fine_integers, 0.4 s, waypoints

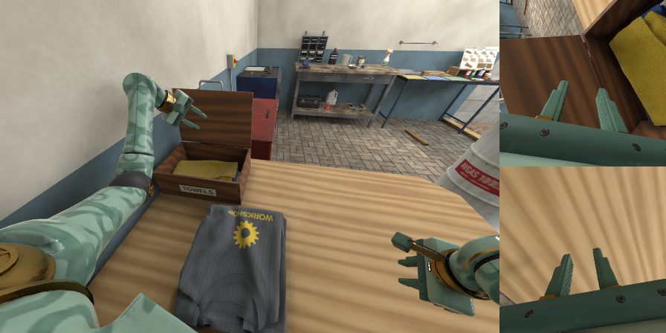R 420 -245 946, 32 2 -95, 95 0 32, 30. L 619 460 1110, 66 -31 -69, -56 42 -72, 42. Base. Head 24 40. Camera 142 35 1390, 70 31 -64, 41 -91 0
41970,-24476,94618,20565,20547,3590,3046,61897,46048,110954,-11970,22212,-8746,4160,0,0,0,4193,6971

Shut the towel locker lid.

41954,-24505,94616,20566,20544,3598,3046,63798,45549,114083,-13498,18832,-10100,4159,21,20,-2,4182,6969
